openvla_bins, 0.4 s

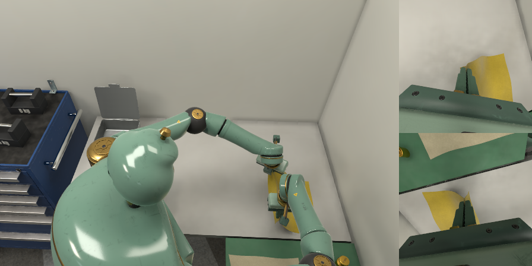R 291 297 1117, 1 63 78, -100 -4 5, 2. L 297 145 1251, 23 35 91, 85 39 -36, 2. Base. Camera 1131, -1 -68 -74

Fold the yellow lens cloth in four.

111 100 105 128 128 128 0 111 100 104 128 128 128 0 128 128 128
